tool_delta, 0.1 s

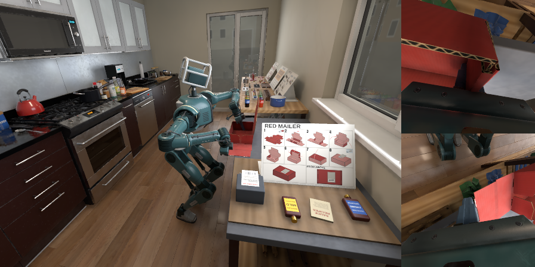R 129 615 1018, 15 87 48, 23 -50 84, 0. L 319 626 1423, 40 91 -10, 26 0 97, 9. Base. Camera 648, -2 42 91, 100 6 0

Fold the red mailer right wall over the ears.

R500495505500500500504 L500500500500500500498 B500500500
